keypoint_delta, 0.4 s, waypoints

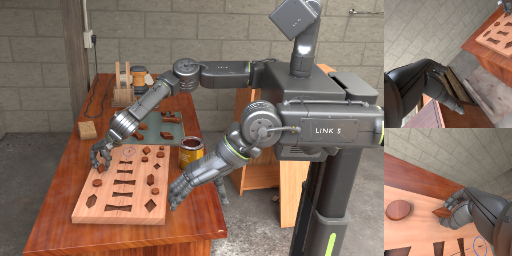R -277 681 1069, -1 100 0, -89 0 46, 22, tips 13 21 104, 20 56 105, 6 55 105, -8 35 47, -18 35 43. L 33 448 594, 0 100 0, 100 0 1, 81, tips 13 10 103, 18 -89 104, 3 -90 105, -11 -90 102, -24 -88 86. Base. Camera 720, 2 44 90, 100 -4 0

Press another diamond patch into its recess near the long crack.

R500500500504499498496499502t500498500i500502500m500501500r500499500l500500500 L500500500 B500500500
